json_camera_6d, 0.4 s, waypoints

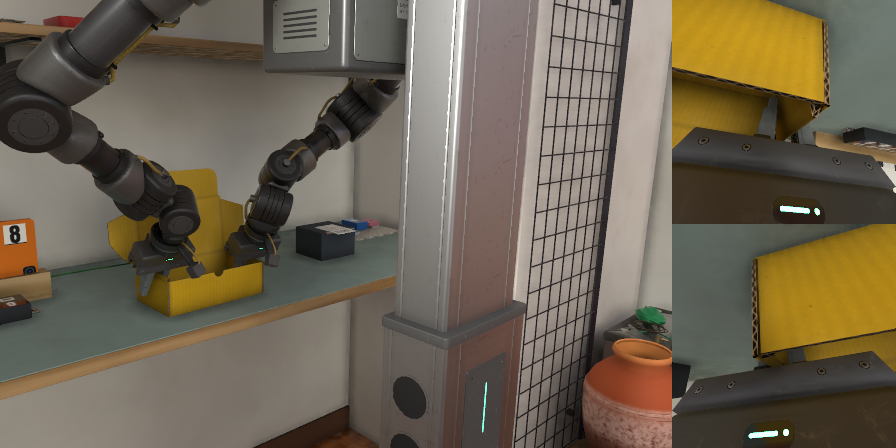R -216 112 1325, -41 72 56, -71 13 -69, 9. L -370 126 1180, -41 72 56, -71 14 -69, 18. Base. Camera 415, 2 -98 -21
{"right": {"position": [-0.216, 0.112, 1.325], "rotation": [0.573, 0.678, -0.461, -0.711, 0.131, -0.691], "gripper": 0.009}, "left": {"position": [-0.370, 0.126, 1.180], "rotation": [0.574, 0.684, -0.450, -0.708, 0.139, -0.693], "gripper": 0.018}, "base": [0.000, 0.000, 0.000]}

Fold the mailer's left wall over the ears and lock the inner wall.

{"right": {"position": [-0.217, 0.117, 1.325], "rotation": [0.575, 0.678, -0.458, -0.706, 0.128, -0.697], "gripper": 0.007}, "left": {"position": [-0.375, 0.132, 1.182], "rotation": [0.568, 0.691, -0.447, -0.708, 0.134, -0.693], "gripper": 0.014}, "base": [0.000, 0.000, 0.000]}
